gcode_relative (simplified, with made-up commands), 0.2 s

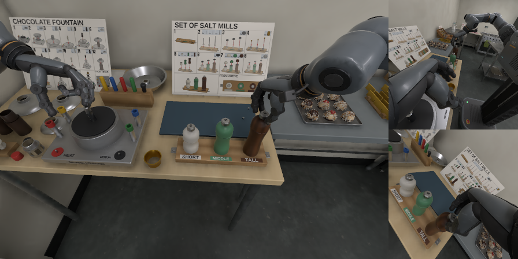R 486 -187 1055, 0 0 -100, 95 32 0, 31, tips 17 23 123, 26 71 125, 6 71 125, -13 40 66. L 455 293 1112, -64 -32 -70, -44 90 0, 56, tips 16 -10 124, 27 -83 125, 6 -83 124, -13 -40 67. Base. Head 0 49. Camera 128 0 1397, 66 0 -75, 0 -100 0

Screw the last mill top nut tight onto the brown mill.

T1 G91 G1 X0.0 Y-0.6 Z-0.9 A0.0 B0.0 C0.0 S22.9
T1 M100 (thumb) -0.2 4.7 0.0
T1 M100 (index) -0.5 -5.3 0.0
T1 M100 (middle) 0.0 -5.7 0.0
T2 G91 G1 X0.0 Y0.0 Z0.0 A0.0 B0.0 C0.0 S55.9
